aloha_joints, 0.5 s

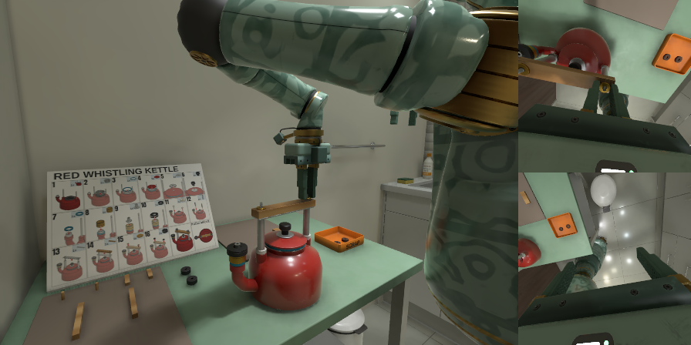R joints 163 51 -138 111 -87 108 -172, 381 -297 410, 3 0 -100, -1 -100 -1, 110. L joints 118 44 -113 126 -107 89 54, 363 171 218, -1 0 -100, 3 -100 0, 19. Torso joints 392. Base. Camera -42 570 345, 83 -54 -13, -54 -84 0
[2.056, 0.760, -1.979, 2.206, -1.859, 1.562, 0.936, 0.17, 2.851, 0.897, -2.404, 1.931, -1.515, 1.881, -3.003, 1.00, 0.392, 0.000, 0.000, 0.000]

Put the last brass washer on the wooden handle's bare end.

[2.048, 0.762, -1.983, 2.208, -1.868, 1.555, 0.940, 0.14, 2.851, 0.897, -2.404, 1.931, -1.515, 1.881, -3.003, 1.00, 0.392, 0.000, 0.000, 0.000]
